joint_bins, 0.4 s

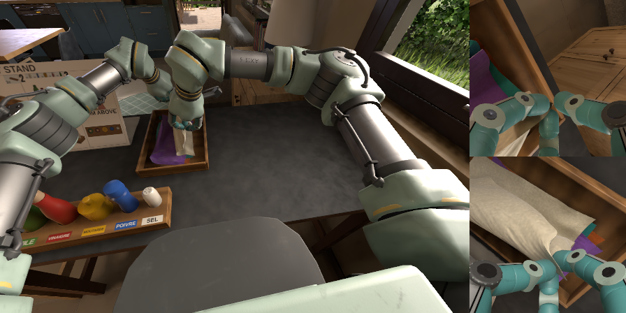R joints 98 12 -85 95 -131 94 60, 554 65 146, 38 25 -89, -92 10 -37, 0, tips 0 -1 139, 9 8 148, -7 5 146. L joints 90 18 -79 54 -131 76 20, 778 127 122, 58 -16 -80, 82 10 57, 5, tips 0 15 147, 8 -3 146, -8 -3 146. Torso joints 244. Base. Head -10 48. Camera 105 -13 478, 65 -12 -75, -17 -98 0

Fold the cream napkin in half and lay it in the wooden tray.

126 123 129 125 124 125 133 0 128 128 128 128 128 128 128 128 128 126 131 128 130 128 126 128 0 128 128 128 128 128 128 128 128 128 128 128 128 128 128 128
